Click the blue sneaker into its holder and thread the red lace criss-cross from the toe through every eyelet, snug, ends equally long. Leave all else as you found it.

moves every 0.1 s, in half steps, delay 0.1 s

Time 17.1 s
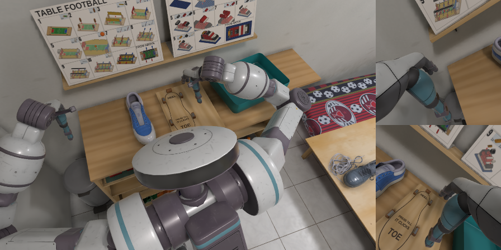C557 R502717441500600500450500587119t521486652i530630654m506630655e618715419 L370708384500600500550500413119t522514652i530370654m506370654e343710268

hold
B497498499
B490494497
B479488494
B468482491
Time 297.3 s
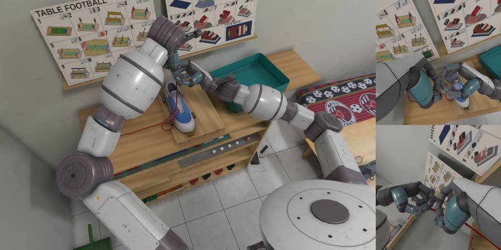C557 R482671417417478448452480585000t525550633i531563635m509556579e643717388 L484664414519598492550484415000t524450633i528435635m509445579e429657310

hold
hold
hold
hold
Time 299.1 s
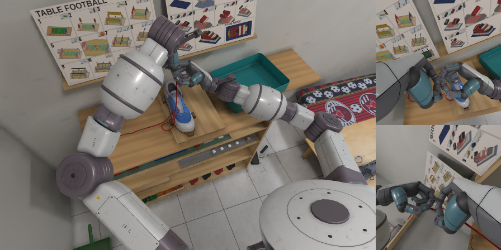C557 R482671417417478448452480585000t525550633i531563635m509556579e643717388 L484664414519598492550484415000t524450633i529435635m509445579e429657310

Lt500508500i498490500m500499510
Lt500509501i498490501m500500504
Lt500505500i499495500m500500503
Li500499500m500500502
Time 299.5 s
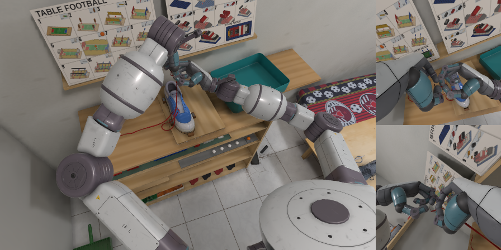C557 R482671417417478448452480585000t525550633i531563635m509556579e643717388 L484664414519598492550484415002t524458633i527425635m509445589e429657310

Lm500500503
Lm500500502
Lt500499500
R507504505
R518510509
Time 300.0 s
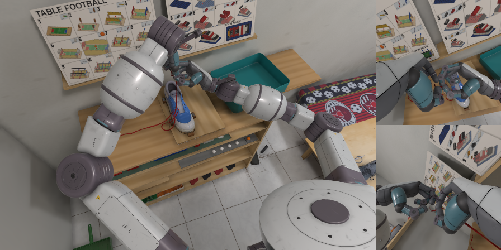C557 R483671417417478448452480585000t525550633i531563635m509556579e643717388 L484664414519598492550484415003t524459633i527425635m509445592e429657310

R526516511 L497490501
R528518512 L492468504
R523514508 L475452498e502472494
R511508504 L452446487e492470480
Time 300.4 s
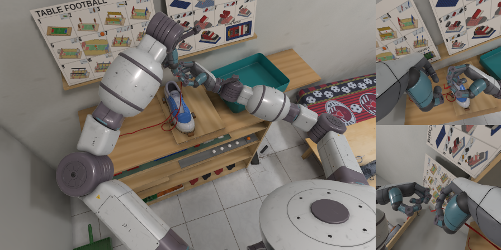C557 R488675419417478448452480585000t525550633i531563635m509556579e647718386 L483660415519598492550484415003t524458633i527425635m509445592e429656310

L447458483e487480476
L467480490
L492494499
hold
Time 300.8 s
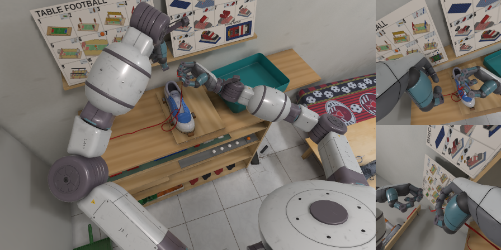C557 R488675419417479448452480585000t525550633i531563635m509556579e648719386 L474653412519598493550484415003t524458633i527425635m509445592e428652306

hold
hold
hold
R499500497 L494500498498500499500
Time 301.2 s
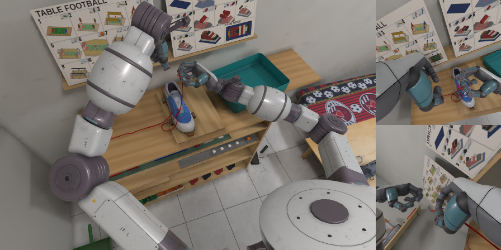C557 R488675420417478448452480585000t525550633i531563635m509556579e648719386 L475653412519598492550484415003t524458633i527425635m509445592e428651306

L494500498
R500500500
hold
hold
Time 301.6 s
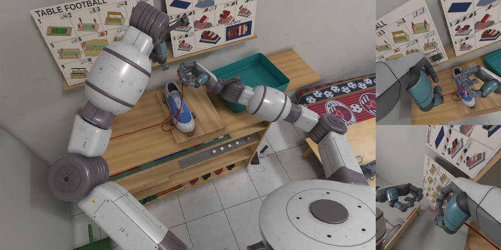C557 R488675419417478448452480585000t525550633i531563635m509556579e648719386 L474653412519598492550483415003t524458633i527425635m509445592e428651306

hold
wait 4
R498498499
R498496499501502496500
R499492497502504494500e514466509
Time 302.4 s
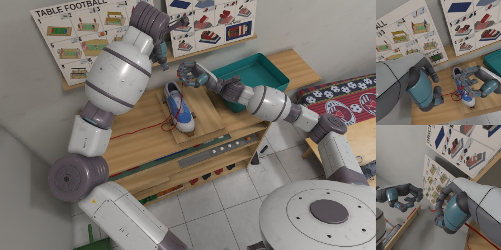C557 R488675419417478448452480585000t525550633i531563635m509556579e648719386 L474653412519598492550483415003t524458633i527425635m509445592e428651306

R501486498503506491500e517454511
R499486497502506488500e519448511
R498484495503508486500e519442511
R500488494504510484500
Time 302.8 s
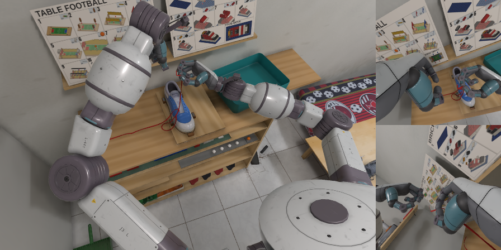C557 R488673419414484451454481587000t525550633i531563635m509556579e651711388 L474653412519598492550483415003t524458633i527425635m509445592e428651306

R500488494504510482500
R503492492504510478500
R507496492504512476500e526418505
R512502491505512474500e525428501
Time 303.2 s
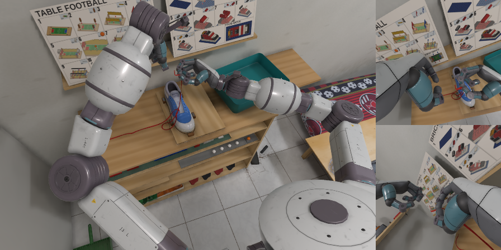C557 R488671418410496457458485589000t525550633i531563635m509556579e655697390 L474653412519598492550483415003t524458633i527425635m509445592e428652306

R515512488502512471500e531432496
R522518487503514467500e530434494 L500500500
R531526484503514467500e536448489
R535532481503512469500e529462489
